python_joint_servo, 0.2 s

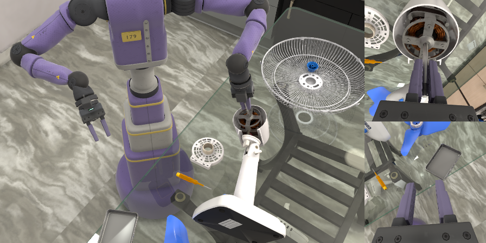R joints 31 66 -48 130 24 -49 -129, 389 -158 291, 77 26 -58, 32 -95 0, 28. L joints 80 78 -94 114 63 -77 18, 323 322 246, 17 23 -96, 38 88 28, 8. Torso joints 473. Camera 1139 -38 1259, -61 11 -78, 18 98 -1
right.servo_j([0.539, 1.157, -0.834, 2.268, 0.419, -0.863, -2.254])
right.gripper.move(0.028)
left.servo_j([1.389, 1.355, -1.643, 1.996, 1.106, -1.346, 0.311])
left.gripper.move(0.008)
torso.move(0.473)

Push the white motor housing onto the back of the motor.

right.servo_j([0.538, 1.156, -0.835, 2.266, 0.418, -0.861, -2.254])
left.servo_j([1.369, 1.392, -1.659, 2.007, 1.015, -1.309, 0.230])
left.gripper.move(0.000)
